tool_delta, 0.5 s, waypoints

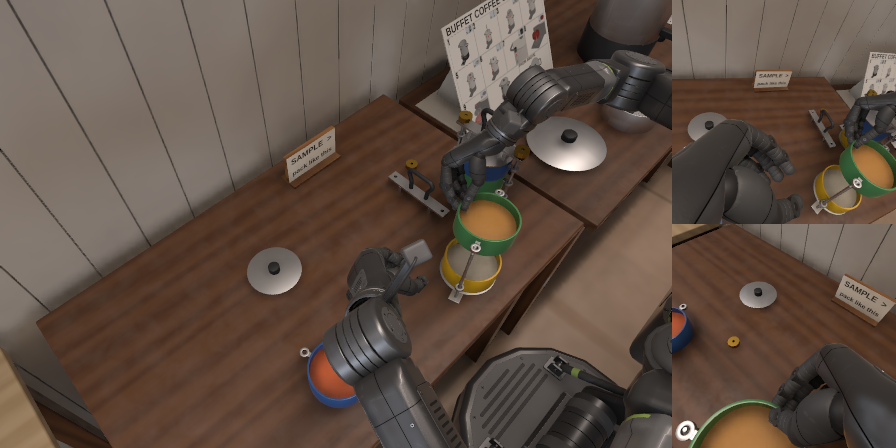R 218 697 554, 2 86 -51, -88 26 39, 0, tips 16 40 124, 19 53 125, 4 52 125, -12 45 119, -28 51 110. L 101 612 357, 67 65 36, 59 -17 -79, 21, tips 15 -29 124, 21 -64 125, 4 -65 125, -13 -65 121, -28 -68 109. Base. Camera 883, -1 81 59, 100 1 0

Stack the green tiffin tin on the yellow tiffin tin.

R476513546501500500500t503531484i502489495m501491496r500499500l500500500 L501500500498500501500t500501500i499500500m500500500r499500500l500500500 B500500500
